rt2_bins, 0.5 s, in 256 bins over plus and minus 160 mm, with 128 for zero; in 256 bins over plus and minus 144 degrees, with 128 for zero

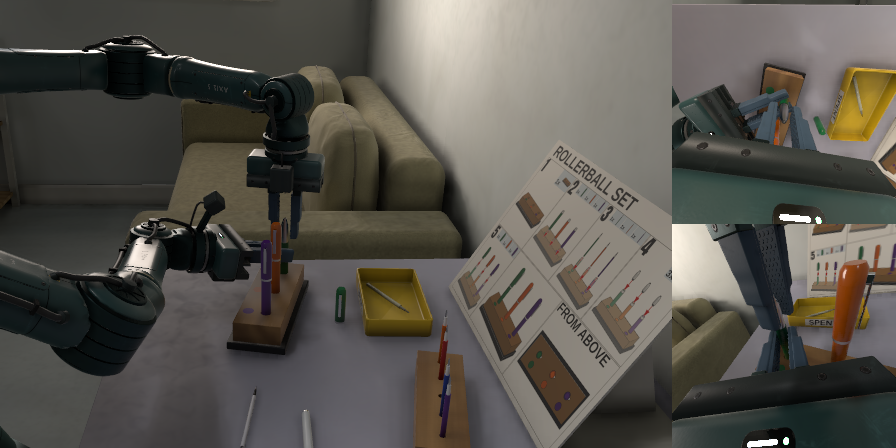R 550 158 79, 96 18 -19, 19 -98 2, 13. L 552 158 120, 0 1 -100, 93 -37 0, 19. Base. Camera 353 -808 548, 26 88 -39, 96 -26 5

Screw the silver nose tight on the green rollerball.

0 128 128 128 128 128 128 191 128 127 144 128 128 128 181 128 128 128
